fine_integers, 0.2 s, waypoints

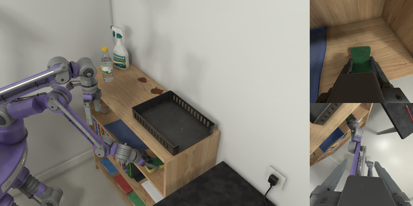R 436 85 459, 0 0 -100, 0 -100 0, 80. L 677 217 38, 58 41 -70, 57 -82 0, 48. Camera 863 -899 1351, -13 77 -62, 99 16 -1
43620,8541,45920,31415,13,1,8000,67688,21737,3768,-25783,-8133,-10755,4834

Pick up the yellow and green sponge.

43577,8524,45936,31416,14,9,8000,65072,21014,6368,-25723,-8238,-10730,4600
